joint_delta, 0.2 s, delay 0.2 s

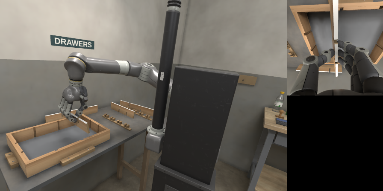R joints -66 72 93 90 -120 113 -45, -153 587 150, 7 16 -98, -96 27 -2, 4, tips 0 -12 175, 30 11 178, 0 15 177, -30 19 177. Torso joints 735. Base. Camera -655 -46 499, 87 42 -27, 46 -88 10

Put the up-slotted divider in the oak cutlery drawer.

R545565553538499420552496t500517492i500488495m500490497r500491497 B500500500
